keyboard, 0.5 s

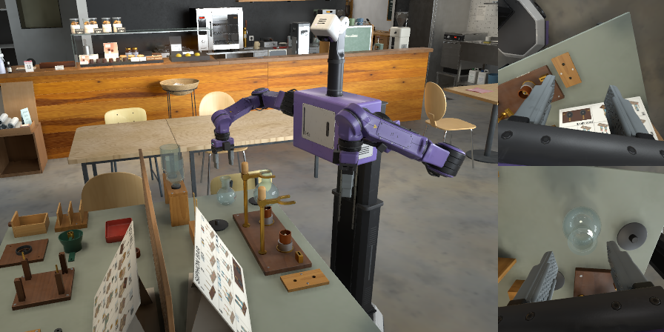R -131 713 1893, 1 100 0, 85 0 52, 66. L 282 532 1192, 0 100 0, -29 0 -96, 66. Base. Camera 917, -1 36 93, 100 2 0

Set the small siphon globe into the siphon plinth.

R> d3 f52 s4
